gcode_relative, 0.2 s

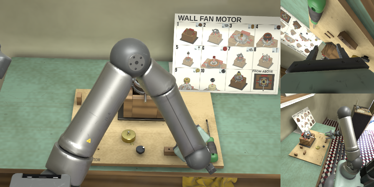R 369 -374 87, 86 0 -51, -37 69 -62, 62. Base. Camera -701 -164 1191, 76 -3 -65, -1 -100 4

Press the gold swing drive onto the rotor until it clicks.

G91 G1 X7.0 Y25.4 Z1.3 A-10.2 B8.5 C7.3 S62.5
